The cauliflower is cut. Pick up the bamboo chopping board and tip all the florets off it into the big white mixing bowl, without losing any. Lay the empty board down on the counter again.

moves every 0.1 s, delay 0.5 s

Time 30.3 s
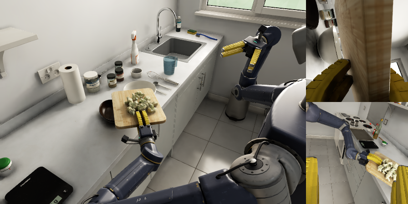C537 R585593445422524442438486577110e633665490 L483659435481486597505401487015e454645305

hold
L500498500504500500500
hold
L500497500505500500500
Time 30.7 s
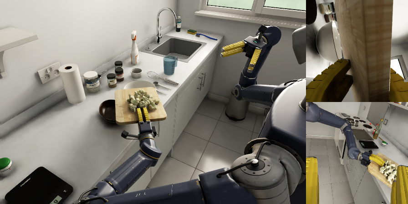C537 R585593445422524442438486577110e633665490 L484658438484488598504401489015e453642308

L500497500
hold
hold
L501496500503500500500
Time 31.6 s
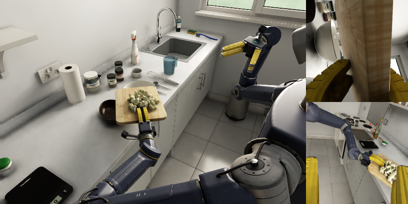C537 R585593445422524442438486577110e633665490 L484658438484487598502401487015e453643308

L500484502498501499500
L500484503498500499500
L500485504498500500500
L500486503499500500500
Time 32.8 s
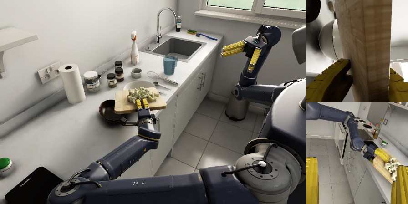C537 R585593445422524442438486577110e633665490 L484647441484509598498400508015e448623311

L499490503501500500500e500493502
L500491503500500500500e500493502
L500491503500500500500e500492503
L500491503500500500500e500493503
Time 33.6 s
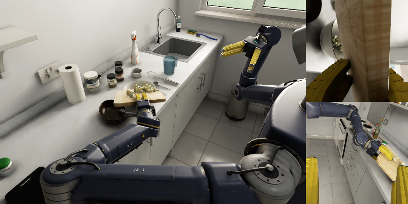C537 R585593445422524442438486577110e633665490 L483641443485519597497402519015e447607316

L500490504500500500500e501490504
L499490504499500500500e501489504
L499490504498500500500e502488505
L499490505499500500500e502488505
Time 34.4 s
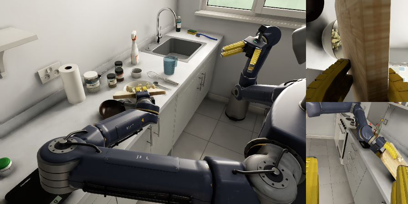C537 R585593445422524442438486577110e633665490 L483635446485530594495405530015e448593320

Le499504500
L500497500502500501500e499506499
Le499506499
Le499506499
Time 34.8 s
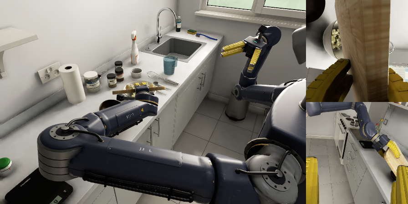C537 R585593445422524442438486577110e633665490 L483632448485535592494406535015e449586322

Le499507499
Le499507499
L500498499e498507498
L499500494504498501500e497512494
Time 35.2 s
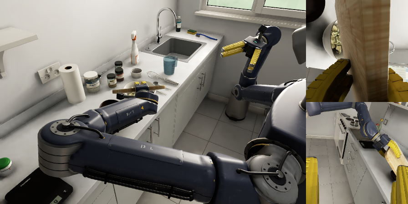C537 R585593445422524442438486577110e633665490 L482632448485536592494407535015e449585323

L498502487506496501500e496520489
L496506477508494502500e494531481
L494510469510492502500e494540475
L491515461512489503500e495549471
L490518458513488504500e498553470
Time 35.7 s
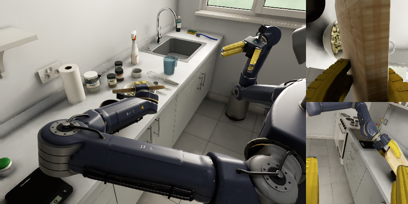C537 R585593445422524442438486577110e633665490 L482632448485536592494407535015e449587322

L490521457513487505500e501556471
L489523460513486505500e504555475
L489525463513486506500e507553480
L489526465512486507500e510550483
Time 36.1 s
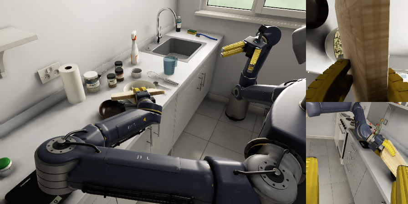C537 R585593445422524442438486577110e633665490 L480636437474526593493403525015e447601313

L487527467511485507500e512547485
L485528470511485507500e513545487
L484528473510484507500
L483528474508484507500
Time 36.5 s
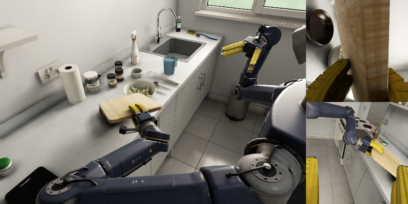C537 R585593445422524442438486577110e633665490 L475645420454508588496400507015e448623303

L481529476507484506500
L479531478506484506500e514531495
L481534483504486504500
L483535487502489503500
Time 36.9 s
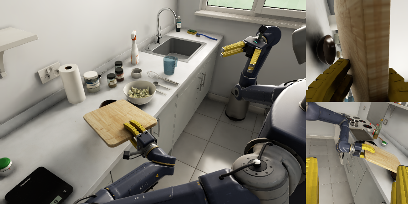C537 R585593445422524442438486577110e633665490 L469657406436492576505400493015e454643298

L488534491501492502500
L492531495500495501500
L497525499500498500500e504508503
L499521500499500500500e501503503
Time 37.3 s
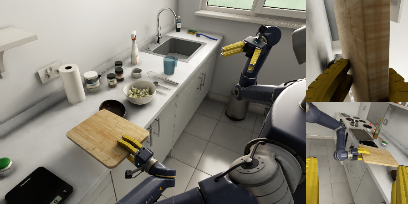C537 R585593445422524442438486577110e633665490 L461670396420482558513402488015e460657295

L499516501499500498500e501501501
L500515501497500495500e501501499
L500513501496500492500e499498498
L500510500495500492500e498497497
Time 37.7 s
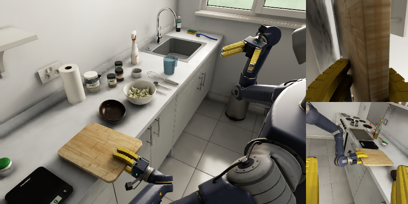C537 R585593445422524442438486577110e633665490 L456685392414484548513401490015e464664295

L500507500497500494500
L500505500497500496537
L501503500
hold
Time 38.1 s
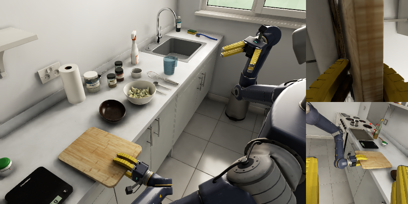C537 R585593445422524442438486577110e633665490 L456692392414490549508400494014e465665296

hold
hold
L500501500
hold
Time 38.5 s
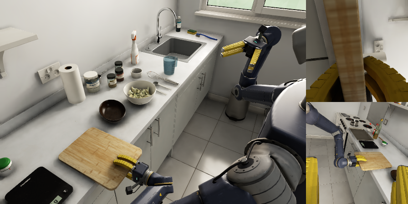C537 R585593445422524442438486577110e633665490 L456695392413499549500400500014e464664295

hold
hold
hold
L500501500
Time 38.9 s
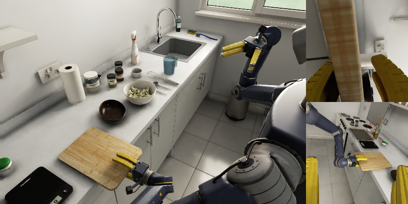C537 R585593444422524442438486577110e633665490 L456695392413500549500400500051e464664295

hold
L500501500
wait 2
L508500495
L518500490
L532500482
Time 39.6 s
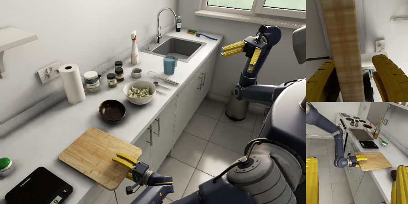C537 R585593444422524442438486577110e633665490 L456695392413500549500400500051e464665295

L540499477e515517487
L539495476499500498500e513514487
L531490481497500495500
L516482488495500491500
L501476495493499489500
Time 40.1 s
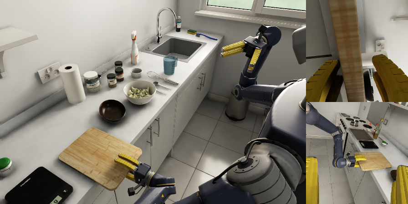C537 R585593444422524442438486577110e633665490 L461695390413500550500400500051e467668292

L488478503494499491500
L480486510497500494500e486481504
L474494514499500497500e484478506
L470497517e485479507
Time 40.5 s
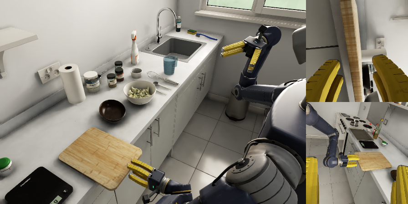C537 R585593444422524442438486577110e633665490 L476692381414507550494400503051e471672287

L468499518500500500500e487481507
L468500519e488482507
L469500518e489483508
L470500517
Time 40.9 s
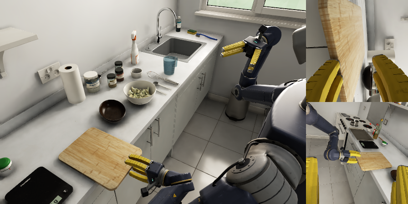C537 R585593444422524442438486577110e633665490 L471685383415520548482402510051e466665287

L476500513
L483500509
L492500505
hold
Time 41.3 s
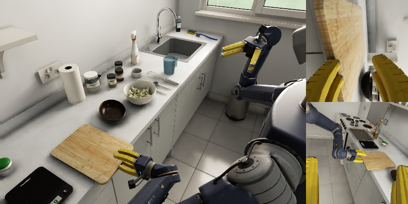C537 R585593444422524442438486577110e633665490 L458684390415521548482402510051e461657291

L499501501
hold
L500501500
L504500498
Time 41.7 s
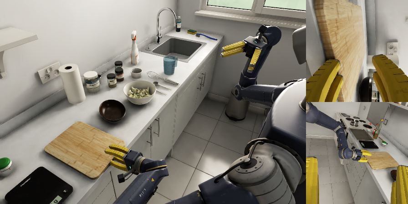C537 R585593444422524442438486577110e633665490 L449684395415521548482402510051e459654292

L509499495
L518496490500500499500
L525495486499500499540e505507495
L529497483499500499540e506510495
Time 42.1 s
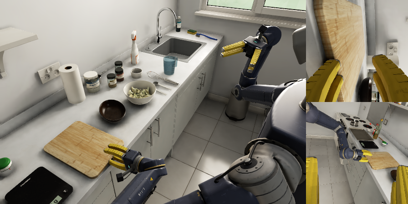C537 R585593444422524442438486577110e633665490 L449684395415521548482402510051e459654292

L529498484499500499540
L523499487499500499540
L516500491500500499540
L508500496500500499540
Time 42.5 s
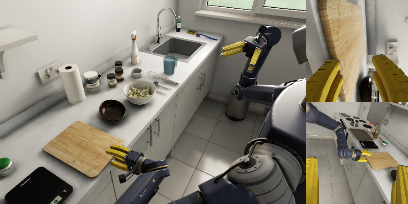C537 R585593444422524442438486577110e633665490 L454683392415522548481402510051e461657290

L502500499500499500540
hold
hold
hold
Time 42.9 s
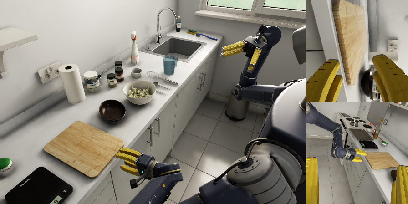C537 R585593444422524442438486577110e633665490 L465682386416524548479403512063e464661288

hold
hold
hold
hold
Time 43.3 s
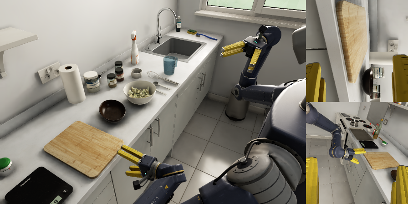C537 R585593444422524442438486577110e633665490 L466682385415524548479403512109e464662288

hold
hold
hold
hold
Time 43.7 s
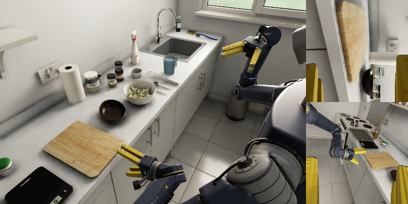C537 R585593444422524442438486577110e633665490 L466683385415524548479403512109e464662288

hold
hold
hold
hold
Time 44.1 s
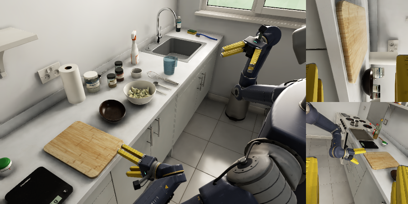C537 R585593444422524442438486577110e633665490 L466683385415524548479403512109e464662288

done
